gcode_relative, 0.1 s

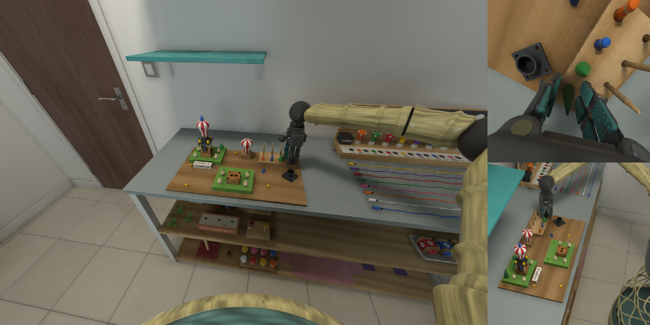R 795 -221 62, -1 0 -100, 99 14 -1, 36. Camera 137 0 553, 78 1 -62, 1 -100 0

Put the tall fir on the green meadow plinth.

G91 G1 X0.3 Y0.5 Z-0.1 A0.0 B0.0 C0.0 S0.0
